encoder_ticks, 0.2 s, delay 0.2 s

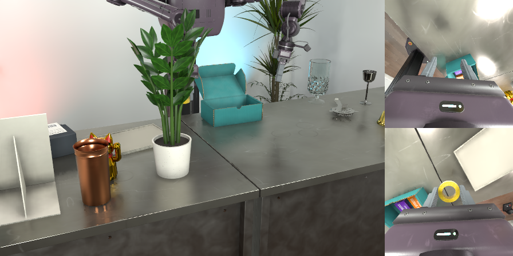R joints 104 41 -119 94 -69 4 -20, 525 -235 140, 6 -4 -100, -30 -95 2, 52. L joints 100 57 -110 106 -68 10 17, 464 223 151, 0 -21 -98, 85 -52 11, 60. Torso joints 872. Base. Camera 1971 -788 603, -87 35 -36, 38 92 -1
3226,2514,698,3115,1261,2098,1815,52,3182,2696,793,3251,1276,2159,2242,60,872,0,0,2048

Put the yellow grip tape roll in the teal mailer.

3203,2365,749,3143,1253,2129,1853,49,3184,2697,794,3253,1274,2160,2243,60,870,0,0,2048
